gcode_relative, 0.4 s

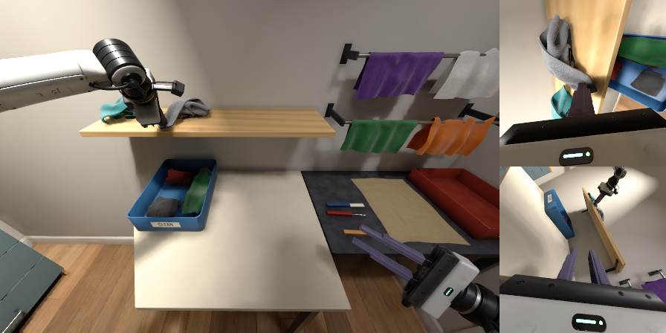R 377 -279 185, 68 74 1, 36 -34 87, 29. L 684 286 359, 69 22 -69, -65 -21 -73, 0. Base. Head 0 38. Camera 156 0 576, 79 0 -61, 0 -100 0

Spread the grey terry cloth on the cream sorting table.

T2 G91 G1 X-19.0 Y-2.2 Z-1.0 A0.1 B0.3 C-0.1 S0.1
